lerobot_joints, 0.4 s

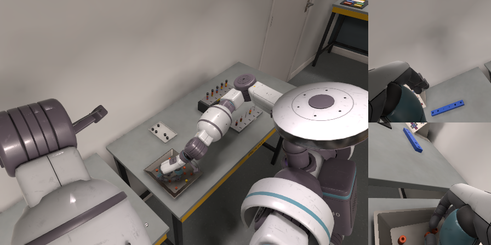R joints 99 37 -102 122 30 -57 67, 588 61 15, 7 6 -100, 79 61 9, 3, tips 24 41 133, 26 76 135, 9 55 93. L joints 36 114 28 98 111 -89 18, 502 515 674, 0 0 -100, -100 0 0, 119, tips 21 14 152, 30 -130 154, 6 -130 154. Torso joints 480. Base. Camera 100 610 1130, 41 -59 -70, -83 -56 -2
{"right_j1.pos": 98.8, "right_j2.pos": 36.7, "right_j3.pos": -102.0, "right_j4.pos": 122.3, "right_j5.pos": 30.3, "right_j6.pos": -56.6, "right_j7.pos": 66.8, "right_grip.pos": 3, "right_thumb_x.pos": 23.9, "right_thumb_y.pos": 41.4, "right_thumb_z.pos": 133.0, "right_index_x.pos": 26.4, "right_index_y.pos": 75.6, "right_index_z.pos": 135.5, "right_middle_x.pos": 8.7, "right_middle_y.pos": 54.7, "right_middle_z.pos": 93.1, "left_j1.pos": 35.7, "left_j2.pos": 113.5, "left_j3.pos": 28.0, "left_j4.pos": 98.0, "left_j5.pos": 111.4, "left_j6.pos": -88.7, "left_j7.pos": 18.2, "left_grip.pos": 100, "left_thumb_x.pos": 21.4, "left_thumb_y.pos": 13.5, "left_thumb_z.pos": 151.9, "left_index_x.pos": 29.9, "left_index_y.pos": -129.6, "left_index_z.pos": 153.6, "left_middle_x.pos": 5.8, "left_middle_y.pos": -130.1, "left_middle_z.pos": 154.5, "t1.pos": 480.3, "forward.pos": 0.0, "left.pos": 0.0, "turn_left.pos": 0.0}

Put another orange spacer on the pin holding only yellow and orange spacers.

{"right_j1.pos": 98.9, "right_j2.pos": 36.6, "right_j3.pos": -102.8, "right_j4.pos": 122.0, "right_j5.pos": 29.5, "right_j6.pos": -56.1, "right_j7.pos": 67.5, "right_grip.pos": 2, "right_thumb_x.pos": 23.9, "right_thumb_y.pos": 42.4, "right_thumb_z.pos": 133.0, "right_index_x.pos": 26.4, "right_index_y.pos": 73.6, "right_index_z.pos": 135.5, "right_middle_x.pos": 8.7, "right_middle_y.pos": 54.8, "right_middle_z.pos": 93.1, "left_j1.pos": 35.8, "left_j2.pos": 113.6, "left_j3.pos": 28.0, "left_j4.pos": 97.9, "left_j5.pos": 111.5, "left_j6.pos": -88.7, "left_j7.pos": 18.2, "left_grip.pos": 100, "left_thumb_x.pos": 21.4, "left_thumb_y.pos": 13.5, "left_thumb_z.pos": 151.9, "left_index_x.pos": 29.9, "left_index_y.pos": -129.6, "left_index_z.pos": 153.6, "left_middle_x.pos": 5.7, "left_middle_y.pos": -130.1, "left_middle_z.pos": 154.5, "t1.pos": 479.8, "forward.pos": -0.1, "left.pos": -0.1, "turn_left.pos": 0.0}
